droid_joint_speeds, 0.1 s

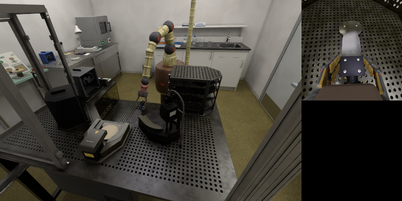R joints 8 12 86 64 -34 -14 12, 605 -39 45, 50 7 -86, 26 -96 8, 78. Torso joints 249. Base. Camera 1482 682 882, -69 -46 -55, -54 84 -4

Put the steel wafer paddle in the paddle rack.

[-0.18, -0.36, 0.24, -0.17, 0.35, 0.51, -0.27, 0.58, 0.000, 0.000, 0.000, 0.00]
